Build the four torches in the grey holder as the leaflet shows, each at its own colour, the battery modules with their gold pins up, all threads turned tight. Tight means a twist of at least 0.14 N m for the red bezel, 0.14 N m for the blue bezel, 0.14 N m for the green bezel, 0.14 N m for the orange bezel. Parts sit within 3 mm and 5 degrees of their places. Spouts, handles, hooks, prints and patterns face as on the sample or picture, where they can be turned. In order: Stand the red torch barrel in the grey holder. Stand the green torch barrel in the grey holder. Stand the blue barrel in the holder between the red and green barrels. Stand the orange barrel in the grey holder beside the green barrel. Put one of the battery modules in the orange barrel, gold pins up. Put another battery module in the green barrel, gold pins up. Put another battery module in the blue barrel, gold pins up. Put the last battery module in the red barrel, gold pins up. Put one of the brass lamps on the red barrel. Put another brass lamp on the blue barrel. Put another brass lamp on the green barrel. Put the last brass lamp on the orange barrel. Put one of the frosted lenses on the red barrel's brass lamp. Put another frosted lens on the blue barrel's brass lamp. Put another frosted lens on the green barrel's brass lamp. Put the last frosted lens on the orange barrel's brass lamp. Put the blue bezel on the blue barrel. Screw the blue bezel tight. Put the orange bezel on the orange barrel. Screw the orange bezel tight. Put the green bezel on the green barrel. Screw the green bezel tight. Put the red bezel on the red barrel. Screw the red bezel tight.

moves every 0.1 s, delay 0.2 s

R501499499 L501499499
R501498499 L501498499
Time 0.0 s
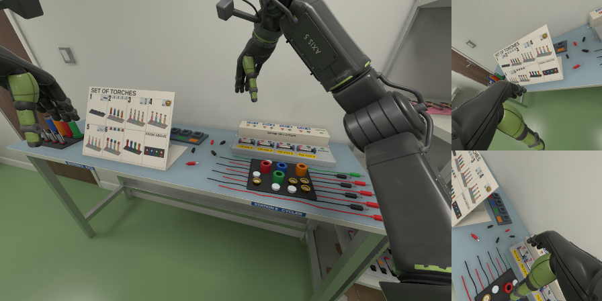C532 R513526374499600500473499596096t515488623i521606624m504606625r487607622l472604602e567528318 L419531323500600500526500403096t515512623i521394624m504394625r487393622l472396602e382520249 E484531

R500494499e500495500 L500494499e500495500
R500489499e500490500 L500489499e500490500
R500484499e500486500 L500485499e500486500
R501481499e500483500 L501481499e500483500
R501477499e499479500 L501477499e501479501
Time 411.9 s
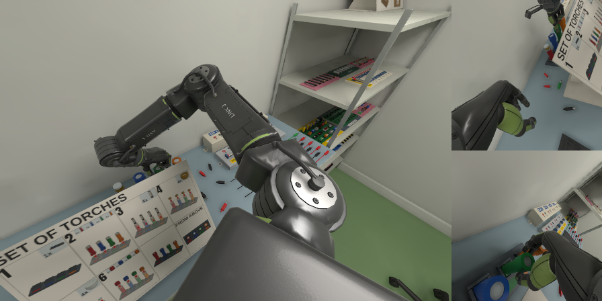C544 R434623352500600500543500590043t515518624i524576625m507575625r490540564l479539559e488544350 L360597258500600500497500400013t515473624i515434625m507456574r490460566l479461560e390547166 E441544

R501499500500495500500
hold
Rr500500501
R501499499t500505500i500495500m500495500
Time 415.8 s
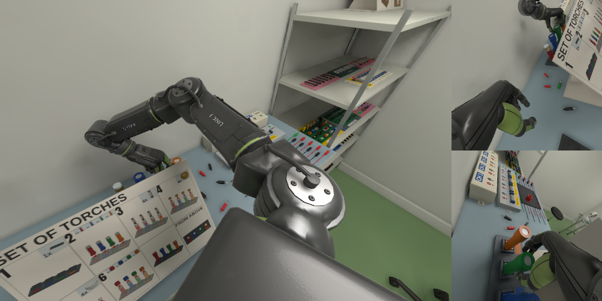C544 R434624351500600500598500519041t515519624i524575625m506575625r490541559l478540554e479548345 L360596258500600500497500400013t515473624i515434625m507456574r490460566l479461560e390546166 E441544

R501499500500490500500r500500502l500500502
Rr500500502
Rr500500502
Rl501500501
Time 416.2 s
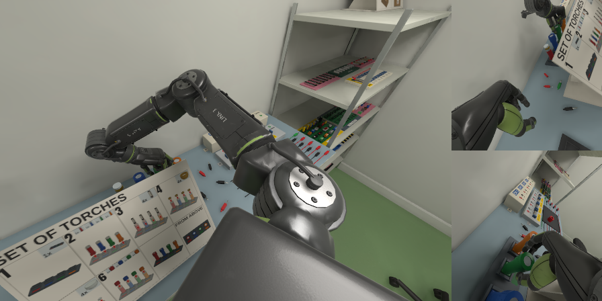C544 R434623352500600501584500554042t515518624i524575625m506575625r490541564l478540558e482545346 L360596258500600500497500400013t515473624i515434625m507456574r490460566l479461560e390547166 E441544

R502499499500500500500t500510500i500495500m500495500r500500501l501499501
hold
Rt500505500i500495500m500495500
R501499499t501497500i499499500m500498500
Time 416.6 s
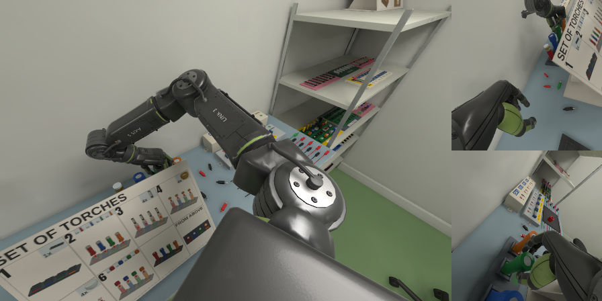C544 R435624351500600500584500554034t515523624i524572625m506572625r490540566l479539559e482545346 L360597258500600500497500400013t515473624i515434625m507456574r490460566l479461560e390547166 E441544

Rt502515496i499492498m500493498r500500498l500500499
R501499499500501500500t503532489i498486496m500487495r500500497l500500498
R501499499500506500500t505542482i498480494m500482492l501500497
R501499500500513500500t504537485i498481495m500483493r500500497
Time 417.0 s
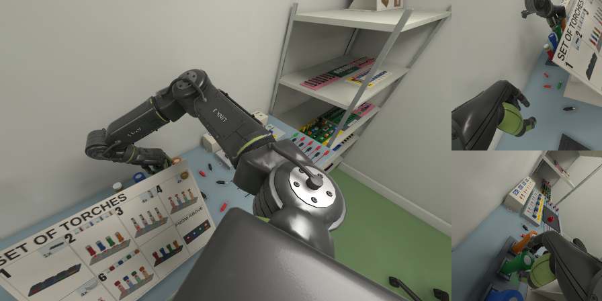C544 R435624351500600500584500554030t515525624i524570625m506569625r490540565l479539559e482545346 L360597258500600500497500400013t515473624i515434625m507456574r490460566l479461560e390547166 E441544

R501499500500520500500t504529490i498484496m499486495r500500497l501501497
R501499500500527500500t504527491i497486496m499487495r500500497
R501499499500531500500t505524492i497487497m499489496r500500497l500500498
R501499499501531500500t505522493i498489497m500490496r500500497l500500498
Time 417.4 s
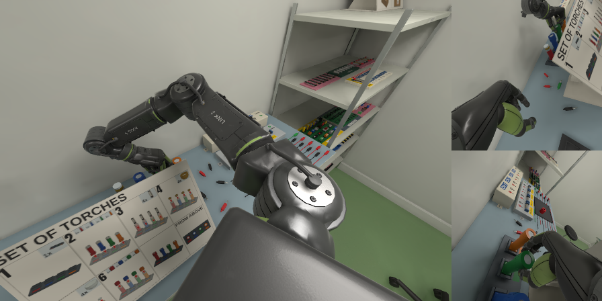C544 R435624351500600500595500533028t513526624i525570625m506569625r490540561l480539555e480547346 L360597258500600500497500400013t515473624i515434625m507456574r490460566l479461560e390547166 E441544

R501499500501531500500t505520494m500491497l500500498
R501499500500532501500t506522493r499501498l500501498
R501499499500529501500t508524493i497488497m500488496
R501499500500523500500t509527491i497486496m499487495r500501499l500501499
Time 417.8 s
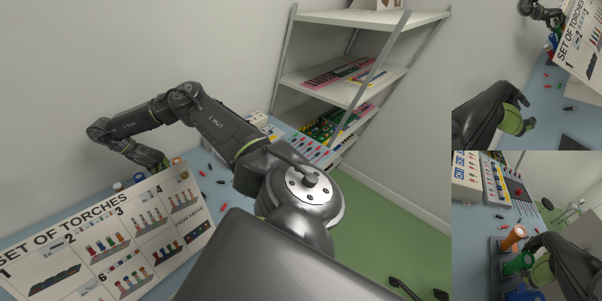C544 R434624351500600500599500485028t511526624i525570625m506569625r491540558l479540552e478551344 L360597258500600500497500400013t515473624i515434625m507456574r490460566l479461560e390546166 E441544

R501499500500515500500t511528491m499487495r500501499l500501499
hold
Rr500501499
Rt512527491r500501499
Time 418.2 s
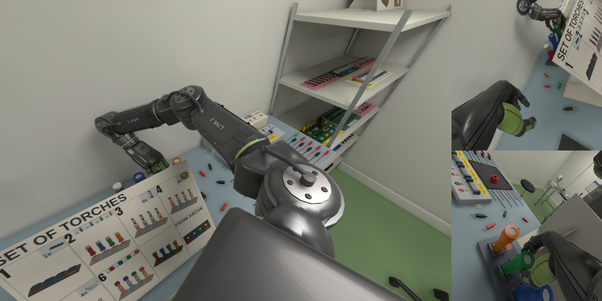C545 R434624351500600500590500457027t510527624i525570625m506569625r490541557l478541551e479554345 L360597258500600500497500400013t515473624i515434625m507456574r490460566l479461560e390546166 E441544

hold
Rt506514497i498493498m500494498
Rt499500500i500499500m500501500r500499500
Rt499498500i500502500m500503500
Rt500497500i500504500m500504500
Rt502491500i499508500m500508500r500499502l500499501
Rt504491500i499506500m501505500r500499504l500499503
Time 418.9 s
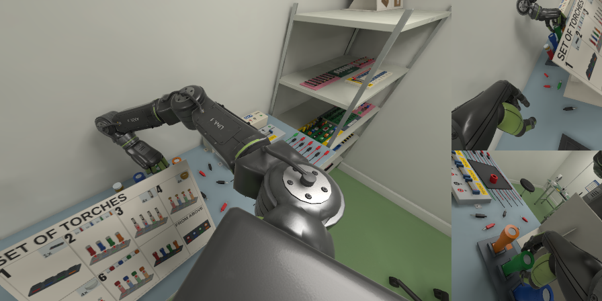C544 R434624351500600500590500457031t509524624i526572625m505570625r490541556l478541551e479554345 L360597258500600500497500400013t515473624i515434625m507456574r490460566l479461560e390546166 E441544

R502494499t504495500i499501500r500499507l501497504e498495498 Le499501503
R502485499t503499500l501499505
R501481499500498500500r500500504l500500504
R501486498500493500500i499500500l500500502
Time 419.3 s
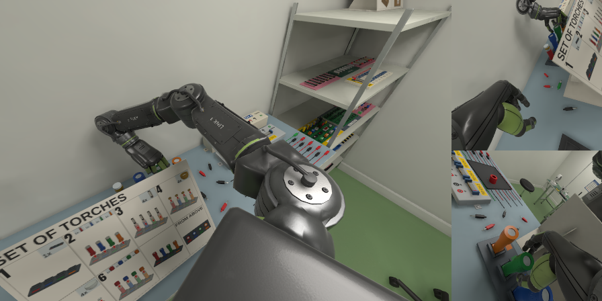C545 R434622351500600500590500457045t513516624i525577625m506576625r491540562l479539554e479553345 L360596258500600500497500400013t515473624i515434625m507456574r490460566l479461560e390546166 E441544

R501492496500484500500i499500500r500500502l500500502
R502495495500475500500t501501500
R503496495500469500500l500500502
R505496496500467500500
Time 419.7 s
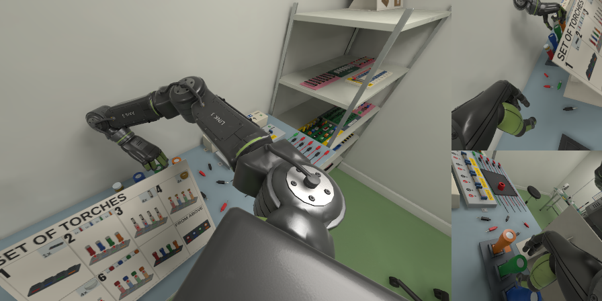C545 R434617350500600500596500473044t514517624i524576625m506576625r491540565l479539558e480549345 L360596258500600500497500400013t515473624i515434625m507456574r490460566l479461560e390546166 E441544

R506497497500466500500
R507496498499466500500
R510496500499465500500
R512495502500465500500e516486507
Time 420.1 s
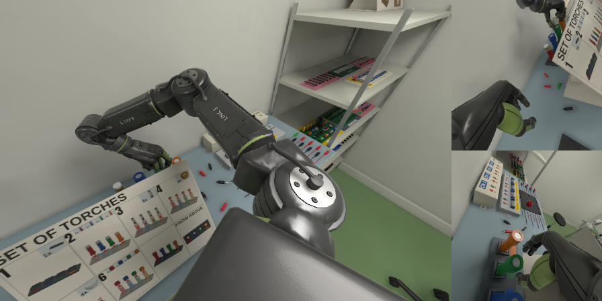C544 R436616349500600500597500524044t515517624i524576625m506576625r491540566l479539560e481544346 L360596258500600500497500400013t515473624i515434625m507456574r490460566l479461560e390546166 E441544

R517493507500466500500e523483509
R524490513500466500500e536486514
R532487521499469500500e550491517
R541484529499475500500e562492516
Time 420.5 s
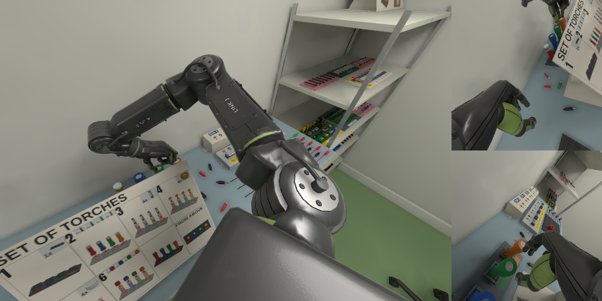C544 R442614351500600500571500570044t515517624i524576625m506576625r491540566l479539560e490539350 L360597258500600500497500400013t515473624i515434625m507456574r490460566l479461560e390547166 E441544

R547484533500481500500
R548484533500487500500
R549487531500490499500
R551490529500490499500e573528496
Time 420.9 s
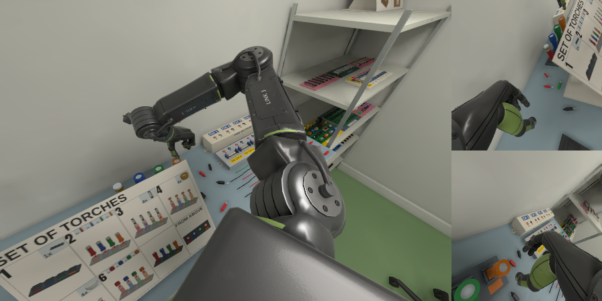C545 R459607364499600500542500591044t515517624i524576625m506576625r491540566l479539560e517536356 L360597258500600500497500400013t515473624i515434625m507456574r490460566l479461560e389547166 E441544

R553494526500489500500e573540488
R556497524500489500500
R556500524500492500500
R553503527
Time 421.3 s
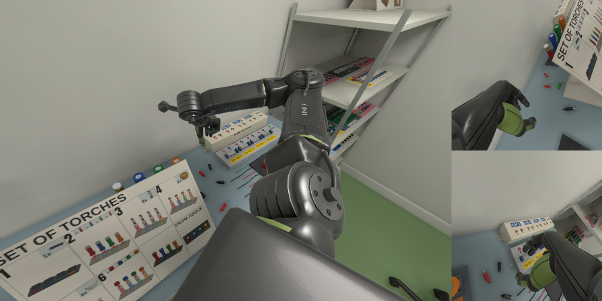C545 R482603377500600500527500596044t515517624i524576625m506576625r491540566l479539560e549547354 L359597258500600500497500400013t515473624i515434625m507456574r490460566l479461560e389547166 E441544

R548506532500505500500
R544509537500513500500
R544515533501513499500
R546523521501508499500
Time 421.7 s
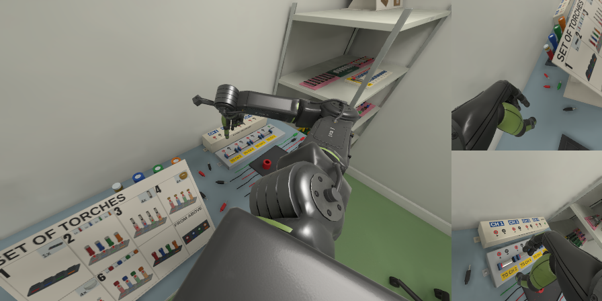C544 R505605390499600499528501596044t515517624i524576625m506576625r491540566l479539560e570562342 L359596258500600500497500400013t515473624i515434625m507456574r490460566l479461560e389547167 E441544

R548528504501500500500e528522468
R548532490501491501500e534526455
R544534479500484501500e534521448
R543534474500481500500e532514443
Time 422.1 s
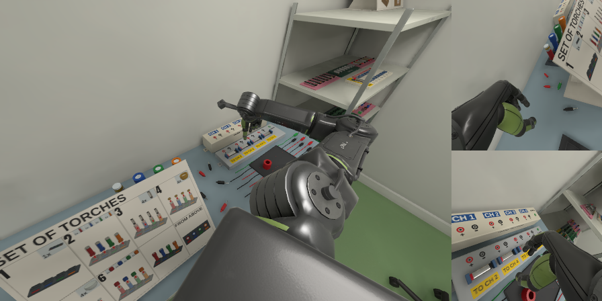C545 R526617397500600500534500594044t515517624i524576625m506576625r491540566l479539560e580569332 L359597258500600500497500400013t515473624i515434625m507456574r490460566l479461560e389547166 E441544

R539533474501481500500
R535531474501481500500e523485455
R528527478500484500500e517472472
R518519486500490501500e509477487
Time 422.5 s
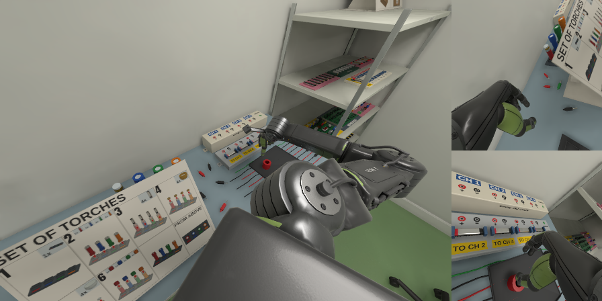C544 R543632387500600500507500600044t515517624i524576625m506576625r491540566l479539560e593575309 L359597258500600500497500400013t515473624i515434625m507456574r490460566l479461560e388547167 E441544

R508511493500495501500
R502504497
R500500499
hold
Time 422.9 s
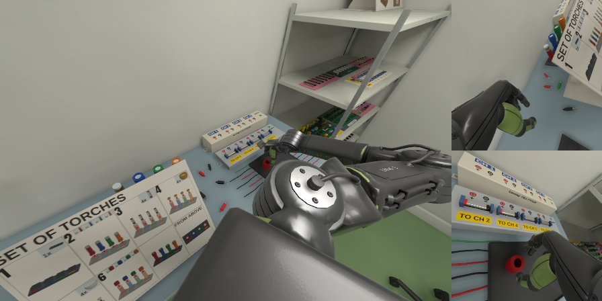C544 R551640382500600500493500600044t515517624i524576625m506576625r491540566l479539560e598567301 L359597258500600500497500400013t515473624i515434625m507456574r490460566l479461560e388547167 E441544

hold
hold
hold
R498498499
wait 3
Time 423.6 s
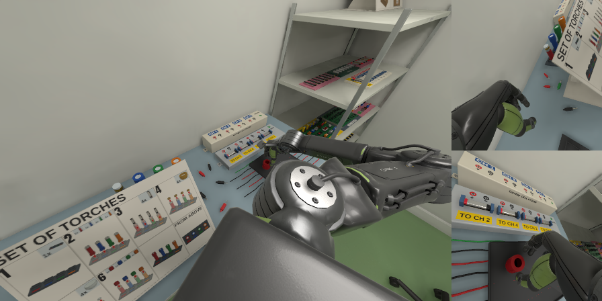C544 R550640382500600500493500600044t515517624i524576625m506576625r491540566l479539560e598567300 L359597258500600500497500400013t515473624i515434625m507456574r490460566l479461560e388547167 E441544

R498508499
R497517499
R498518499
R499514499e498511500
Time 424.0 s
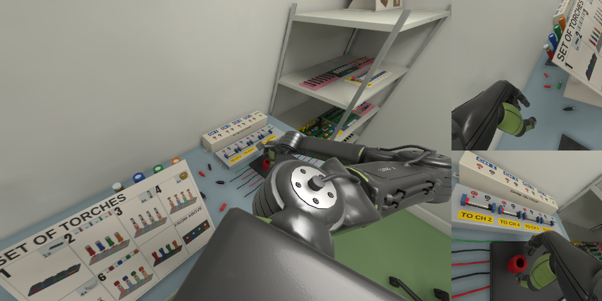C544 R549643382500600500493500600044t515517624i524576625m506576625r491540566l479539560e597567301 L359597258500600500497500400013t515473624i515434625m507456574r490460566l479461560e388547167 E441544

R500507499
R501501498
hold
R500499499
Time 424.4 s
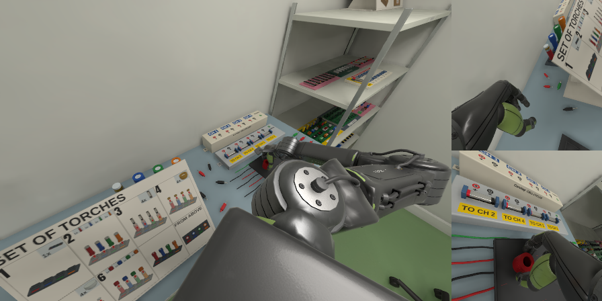C544 R549648382500600500493500600044t515517624i524576625m506576625r491540566l479539560e596571302 L359597258500600500497500400013t515473624i515434625m507456574r490460566l479461560e388547167 E441544

Rt500504500i500495500m500496500
hold
Rt500504500i500495500
Rt500503500i500496500m500496500
Rt500503500m500497501
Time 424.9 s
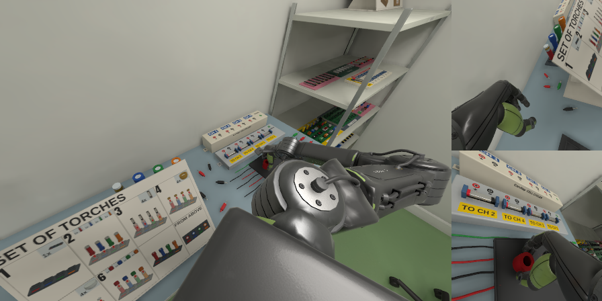C544 R549648382500600500493500600038t515520624i524573625m506573625r491540566l479539560e596571302 L359597258500600500497500400013t515473624i515434625m507456574r490460566l479461560e389547167 E441544

Rt500499500i500499500m500501501
R499498499t501514497i499493498m500496498r500500499l500500499
R500494499t502527492i499487496m500489495r500500497l501500497
R500489499t502521494i499489497m500492497
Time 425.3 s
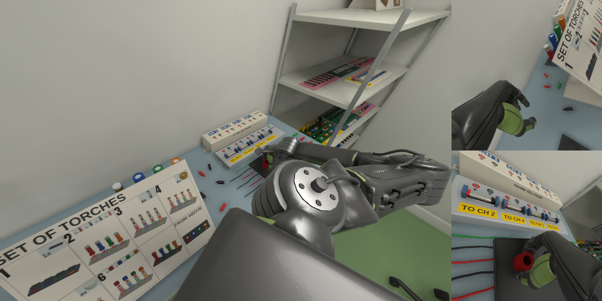C544 R549648382500600500493500600034t515521624i524570626m506570625r491540566l479539560e596571302 L359597258500600500497500400013t515473624i515434625m507456574r490460566l479461560e388547167 E441544

R500484498t502519495i499488497m499492498r500500497l501501497
R500481499t503517496m499493498r500500497
R500487499t503515497i498490498m500494499l500500498
R500495499t502513497i498491498m500495499r500500497l500500498
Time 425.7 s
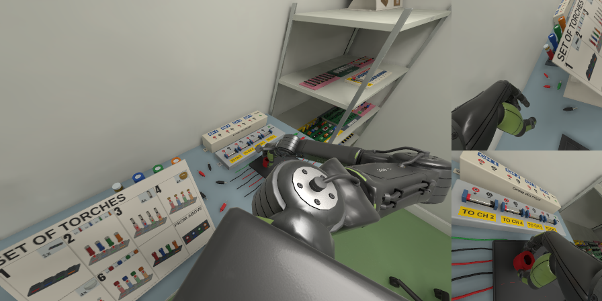C544 R549644382500600500493500600029t514525624i524570625m506569624r491540562l479539556e597569301 L359597258500600500497500400013t515473624i515434625m507456574r490460566l479461560e388547167 E441544

Rt502512497i498492498m500496499l500500498
Rt501511498m500497499r499501497l500501498
Rt501509498i499493499l500501498
Rm500498499
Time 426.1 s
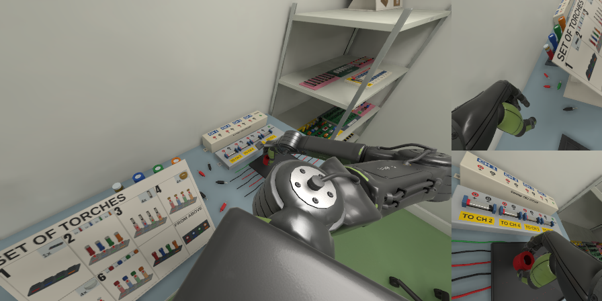C544 R549641382500600500493500600030t515524624i524570625m506568625r491540559l479540554e597567301 L359597258500600500497500400013t515473624i515434625m507456574r490460566l479461560e388547167 E441544

Rr500501499l500501499
R501499499t501508499l500501499
Ri499494499r500502499
Rm500498500
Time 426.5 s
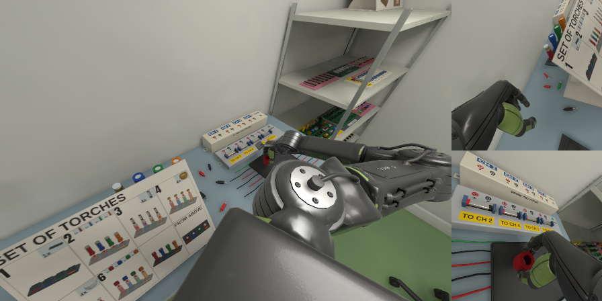C544 R549641382500600500493500600030t515524624i524570626m506569624r490541557l478541552e597567301 L359597258500600500497500400013t515473624i515434625m507456574r490460566l479461560e388547167 E441544

hold
hold
R491492497500499500500t501507499e499502501
R480485495500497500500t501506499m500499500
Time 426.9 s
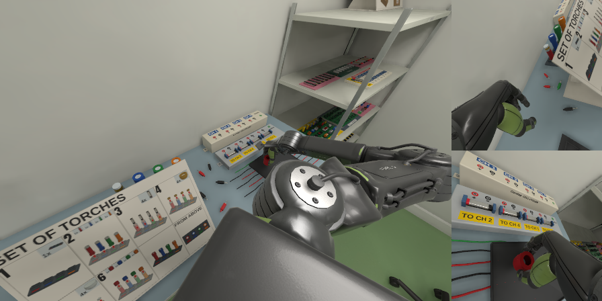C544 R549641382500600500493500600031t515524624i524570626m506569625r490543556l478542551e597567301 L359597258500600500497500400013t515473624i515434625m507456574r490460566l479461560e388547167 E441544

R465482493500495500500i500495499
R452481491500493500500t501505499r500500501l500500501e493501521
R445479489500490501500e488502527
R442479487500488501500r500500501l501499501e486499531
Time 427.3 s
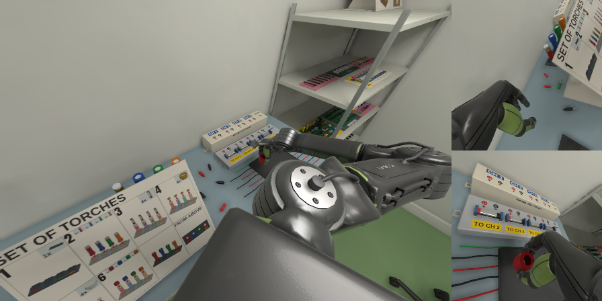C544 R540636380500600500489500599031t515523624i524570626m506569625r490543556l478542551e596567304 L359597258500600500497500400013t515473624i515434625m507456574r490460566l479461560e388547167 E441544

R443479486500486500500r500500501e484496534
R443478484499484500500e481494536
R444477481499482501500e478492535
R445477480500482501500e475491535
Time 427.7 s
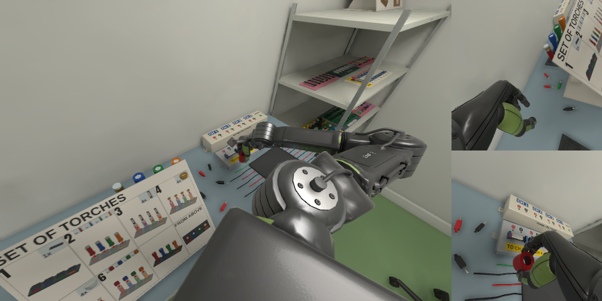C544 R516628375499600500471500596031t515523624i524570626m506569625r490542557l479541552e591566317 L359597258500600500497500400013t515473624i515434625m507456574r490460566l479461560e389547167 E441544

R445478480500484501500e470491537
R445479480500486500500e464489539
R445480480500488500500
R444482479499491501500
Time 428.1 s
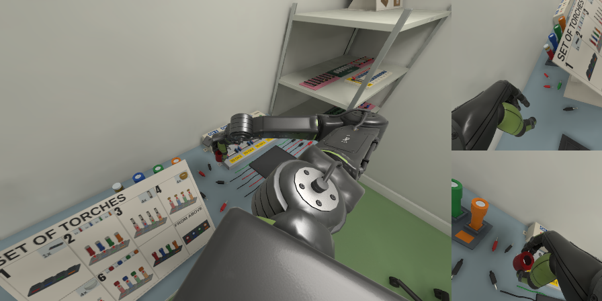C544 R490618367499600499448500585031t515523624i524570626m506569625r490542558l479541552e580562334 L359597258500600500497500400013t515473624i515434625m507456574r490460566l479461560e389547167 E441544

R444486479499494501500
R444488477500495500500
R443491476500495500500
R443493475500496501500e433478516
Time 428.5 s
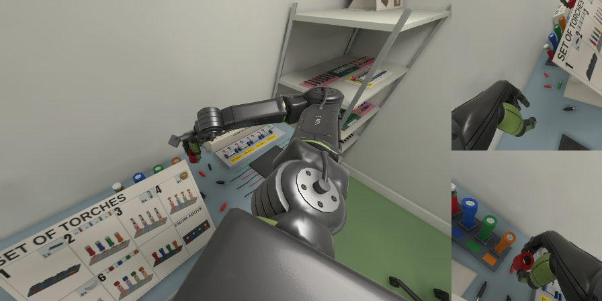C545 R465611359499600498436501577031t515523624i524570626m506569625r490542558l479541552e558554350 L359597258500600500497500400013t515473624i515434625m507456574r490460566l479461560e389547166 E441544

R444496474500496501500
R444498474500496501500
R444500474500496501500
R444500476500496501500
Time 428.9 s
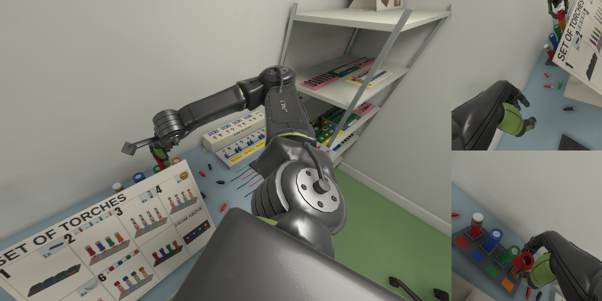C545 R440608348499600497431501572031t515523624i524570626m506569625r490542558l479541552e529545358 L359597258500600500497500400013t515473624i515434625m507456574r490460566l479461560e389547166 E441544

R446500477500497501500
R451501479500497501500
R466504485e463500487
R481506491500498501500
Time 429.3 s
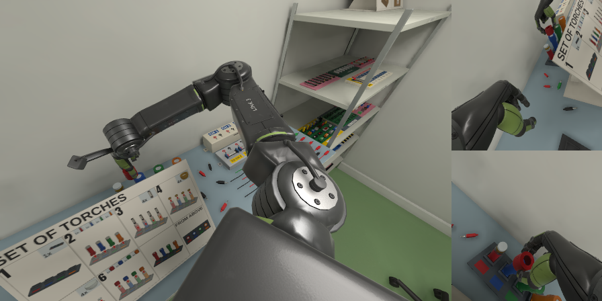C544 R415609337499600497427501568031t515523624i524570626m506569625r490542558l479541552e502543355 L360597258500600500497500400013t515473624i515434625m507456574r490460566l479461560e390546166 E441544

R493504497
hold
hold
hold
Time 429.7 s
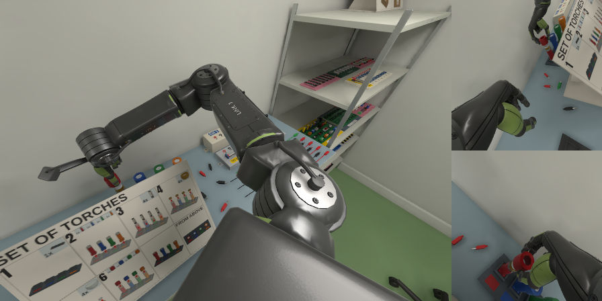C544 R404612333498600497425501566031t515523624i524570626m506569625r490542558l479541552e492543351 L360597258500600500497500400013t515473624i515434625m507456574r490460566l479461560e390547166 E441544

Rt502506499i498495499
hold
hold
R502499500t501507499
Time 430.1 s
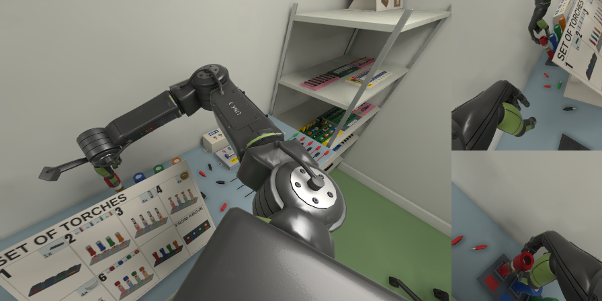C544 R404612333498600497425501566031t515523624i524570626m506569625r490542558l479541552e492544351 L360597258500600500497500400013t515473624i515434625m507456574r490460566l479461560e390547166 E441544

Rm501499499r500500499
Rl500501499
hold
Rt500508499i500494499
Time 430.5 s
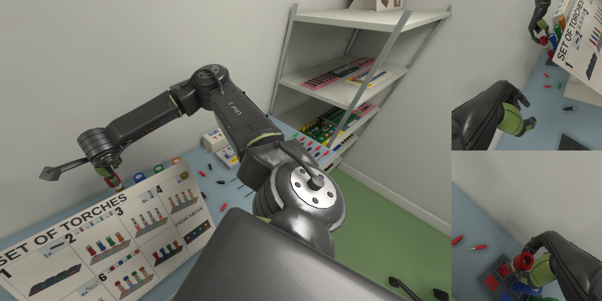C544 R404612333498600497425501566031t516523624i523570626m506569625r490542558l479541552e492544351 L360597258500600500497500400013t515473624i515434625m507456574r490460566l479461560e390547166 E441544

R501501500t500509498m500498500r499501499
R501506500
R501511500500500499500t501507498
R501513500t501506499i499495499
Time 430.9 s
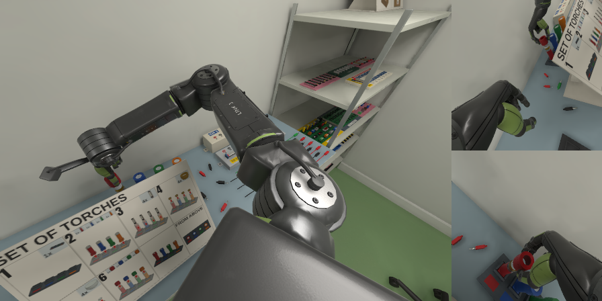C544 R404612333498600497425501566031t515523624i524570626m507569625r490543557l478542551e492544351 L360597258500600500497500400013t515473624i515434625m507456574r490460566l479461560e390547166 E441544

R501513500t501505499m500499499
R501512500t501506499i499494498
R501511499t501507499
R501510499t501509498i499494498m500498499
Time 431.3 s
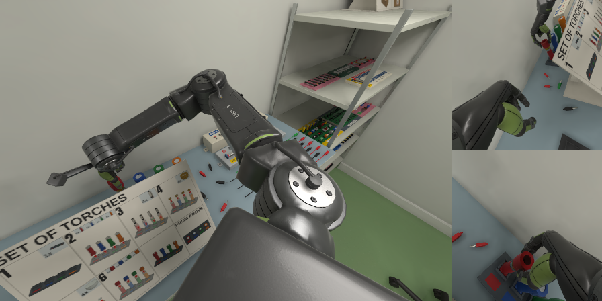C544 R404618333499600497425502566031t515523624i524570626m507569625r489543556l478542551e491547351 L360597258500600500497500400013t515473624i515434625m507456574r490460566l479461560e390547166 E441544

R501506500t502513497i499492498m500496499
Rt502515496i499491498m499495499
Rt502516496i499490498
hold
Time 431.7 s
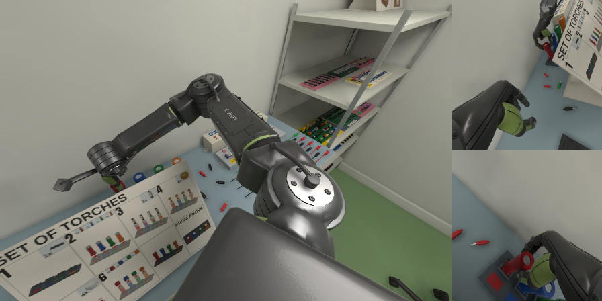C544 R404622333499600497425502566030t515524624i523569625m507569624r489543556l478542551e490549351 L360597258500600500497500400013t515473624i515434625m507456574r490460566l479461560e390547166 E441544

Rt502515497m500495499
R501499500500508500500t502513497i499491498m500496499
R502500499500521500500
R501500498501533500500t501512497m500497499
R501500498501542500500t501511498i498492498
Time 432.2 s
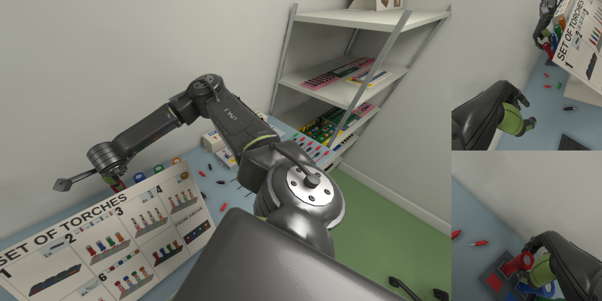C544 R404622333499600497428501570030t515524624i524569625m506569625r489543556l478542551e489549350 L360597258500600500497500400013t515473624i515434625m507456574r490460566l479461560e390547166 E441544

R501500498501547500500
R501500498501549500500t503510498
R501499498500549500500t503511498i499493499
R501500498500549500500e468509470
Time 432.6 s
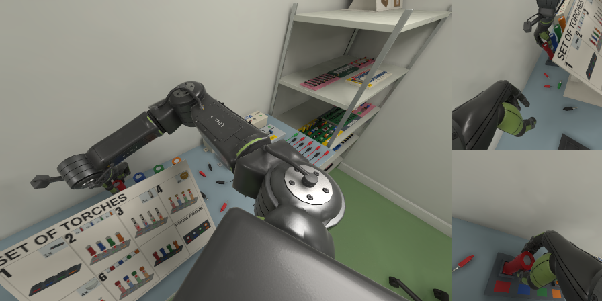C544 R404623333497600498480501598030t514524624i523569625m506569625r489543556l478542551e476552343 L360597258500600500497500400013t515473624i515434625m507456574r490460566l479461560e390547166 E441544

R501500498501544500500e472504471
R500500498501536500500
R501499499500522500500t503510498m500498499
R501500500499510500500t503509498
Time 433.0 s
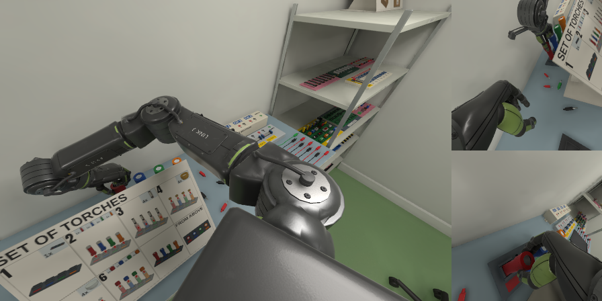C544 R404623332496600501550501587030t514524624i523570626m506569625r489543556l478542551e464555332 L360597258500600500497500400013t515473624i515434625m507456574r490460566l479461560e390546166 E441544

hold
Rm500498500
Ri499492498m500497500
Rt501505499i499496499m500499500
